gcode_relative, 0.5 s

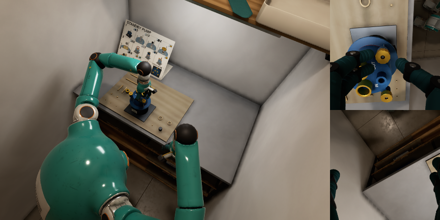R 325 -180 358, 0 0 -100, 0 100 0, 126, tips 0 -75 146, 12 74 147, -12 74 147. L 410 270 204, 0 0 -100, -92 -39 0, 29, tips 0 23 145, 12 -23 147, -12 -23 147. Base. Camera 72 -377 1145, 36 45 -82, 87 -49 11

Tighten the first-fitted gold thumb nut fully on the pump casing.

T2 G91 G1 X34.7 Y54.0 Z15.3 A-0.1 B0.1 C50.9 S29.4
